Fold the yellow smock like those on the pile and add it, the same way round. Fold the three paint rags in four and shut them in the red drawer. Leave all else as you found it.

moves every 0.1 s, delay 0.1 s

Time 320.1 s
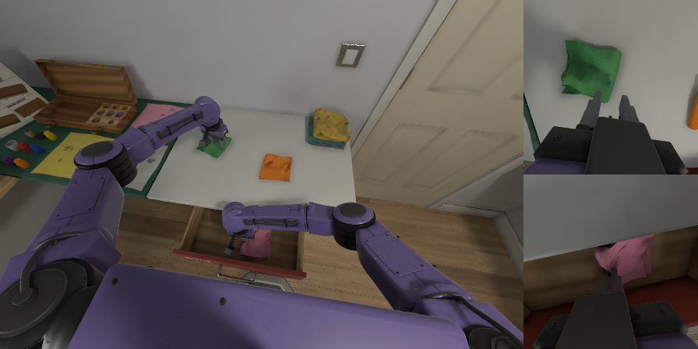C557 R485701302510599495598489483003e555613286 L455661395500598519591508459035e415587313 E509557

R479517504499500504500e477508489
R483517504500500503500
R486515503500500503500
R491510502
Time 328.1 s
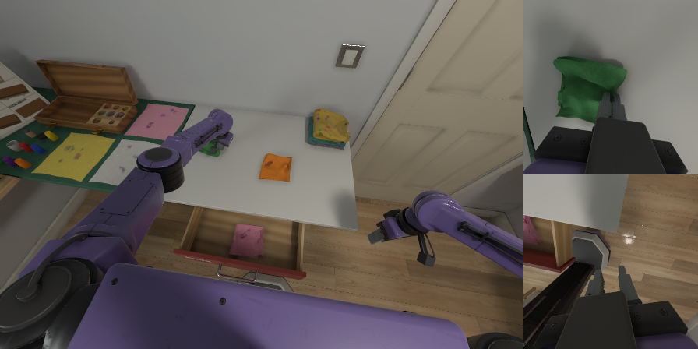C557 R591655289486599498597514517028e634573220 L453678405483595525589526463005e441595316 E509557

L499506500500500500490
hold
hold
L499505500499500499500
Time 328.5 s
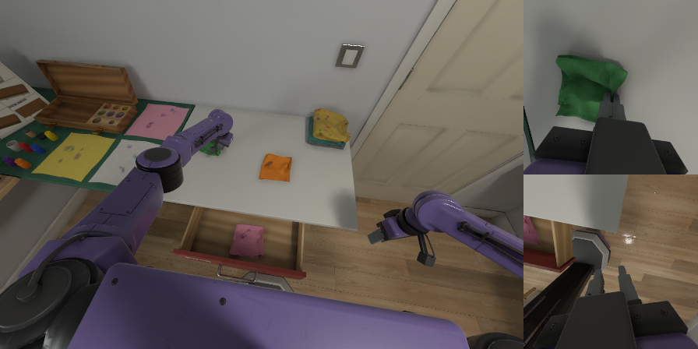C557 R591655289486599498597514517028e634573220 L453678405482595525589526463004e441595316 E509557

hold
hold
hold
L496495500
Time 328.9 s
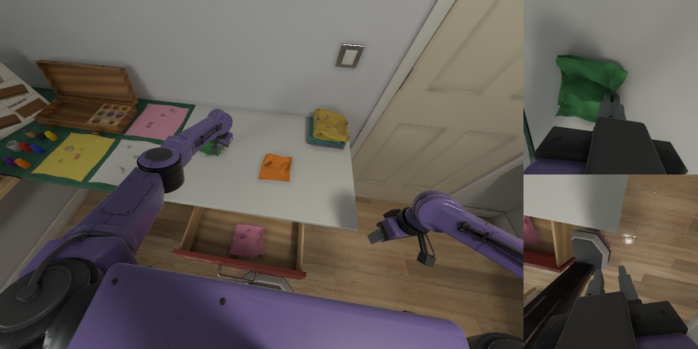C557 R590655289486599498597514517028e634573220 L453678405483595525589526463004e441596316 E509557

L493483500
L489472500
L489464498499499499500e466483501
L488459494498497499500e468483500
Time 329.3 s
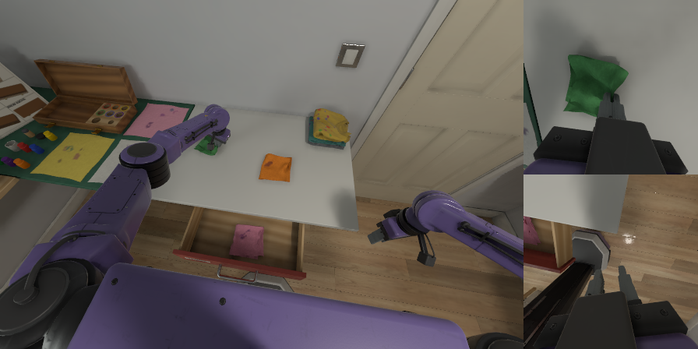C557 R591655289486599498597514517028e634573219 L451671404483595525589526463004e434592316 E509557

L488456492497496499500
L489459488496495499500
L492464482495494499500
L495469471494494500500
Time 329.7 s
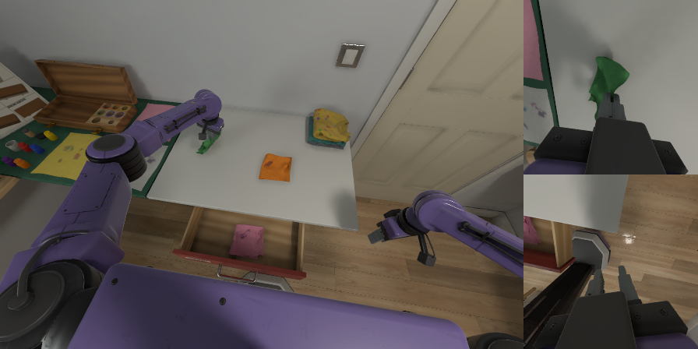C557 R591655289486599498597514517028e634573219 L446656401483596521591523467004e422585316 E509557

L497472460493494501500e467484489
L498477448492494501500e463486485
L498481440492493501500e463488483
L498487437493493501500e464488481
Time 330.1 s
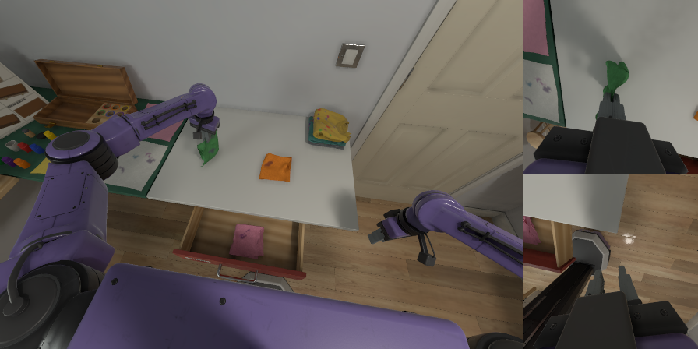C557 R591655289486599498597514517028e634573219 L445647386482597513594521472004e409579312 E509557

L498493437493494501500e469492481
L498497438494495501500e471493480
L498499439494496501500e474495480
L498500439495496501500e475497479
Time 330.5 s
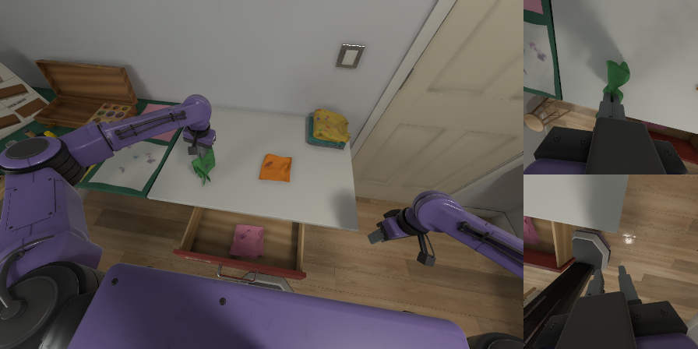C557 R591655289486599498597514517028e634573219 L444644363480598505595521477004e397576305 E509557

L498499440496496501500
L498500440496496501500
L498500441496496501500
L498502441496497501500
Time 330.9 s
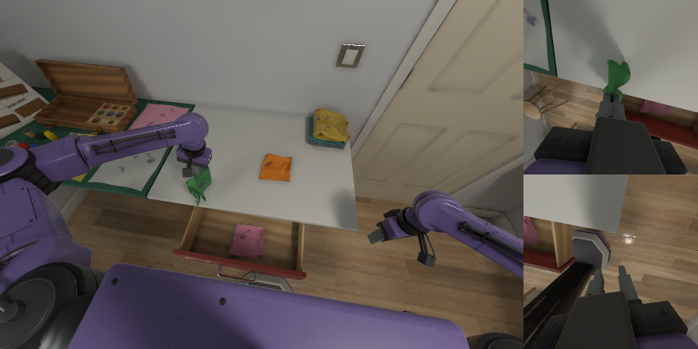C557 R591655289486599498597514517028e634573219 L443644341479598500596521481004e388574297 E509557

L498503440496498501500e484501479
L498507441496499502500e485505480
L497510444496500503500
L498513453
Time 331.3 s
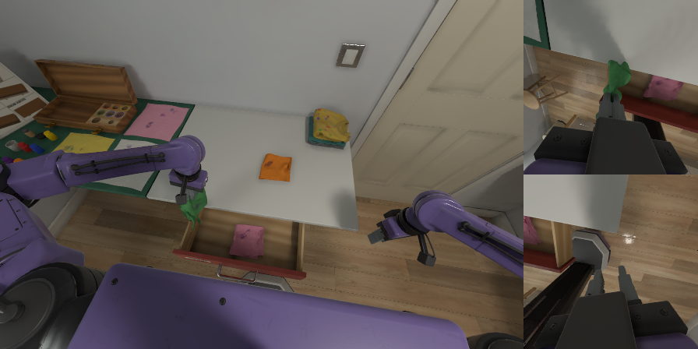C557 R591655289486599498597514517028e634573219 L442646320477597495596522482004e381574289 E509557

L498516464497500502500
L499521477499500502500
L499527486501500502500
L500532493503500501500
